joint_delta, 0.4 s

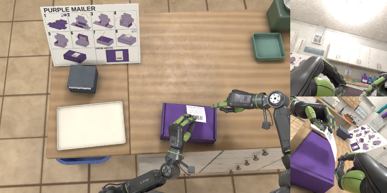R joints 87 41 -87 60 137 -73 -76, 569 -183 1029, 0 26 -97, 4 96 26, 0, tips 33 78 94, 29 110 121, 5 40 64, -10 38 59, -22 37 55. L joints 12 3 -52 115 -73 -51 110, 479 -49 1068, 85 -48 -21, -48 -54 -70, 0, tips 15 -41 124, 23 -51 125, 7 -55 124, -10 -42 60, -21 -41 54. Torso joints 452. Base. Camera 62 58 2286, 36 8 -93, 22 -98 0

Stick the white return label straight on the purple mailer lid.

Rt500500500i500500500m500500500r499500500l500500500 L490499496475454501550500t501498500i500502499m500501500r500500500l500500500 B500500500
